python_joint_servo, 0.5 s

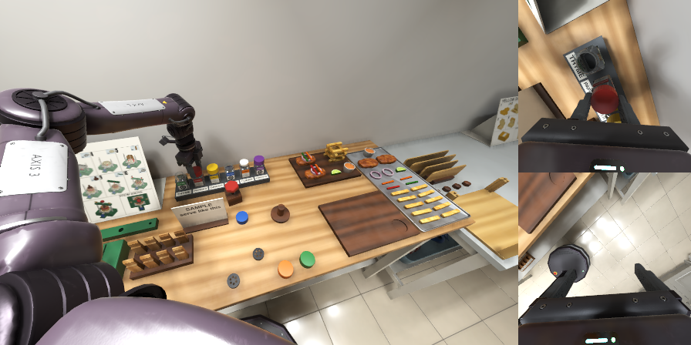R joints 6 130 -15 105 -72 37 103, 362 -506 269, 0 0 -100, 0 -100 0, 110. L joints 115 52 -138 71 -69 23 -156, 536 463 108, 0 0 -100, 99 13 0, 47. Torso joints 765. Base. Head 20 44. Camera 132 28 619, 67 25 -70, 34 -94 0
right.servo_j([0.112, 2.275, -0.258, 1.830, -1.255, 0.645, 1.802])
right.gripper.move(0.110)
left.servo_j([2.010, 0.916, -2.402, 1.239, -1.196, 0.399, -2.726])
left.gripper.move(0.047)
torso.move(0.765)
base.move(0.000, 0.000, 0.000)
head.move(0.352, 0.775)

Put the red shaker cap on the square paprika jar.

right.servo_j([0.114, 2.276, -0.259, 1.831, -1.255, 0.645, 1.802])
left.servo_j([2.013, 0.913, -2.412, 1.238, -1.194, 0.408, -2.779])
left.gripper.move(0.057)
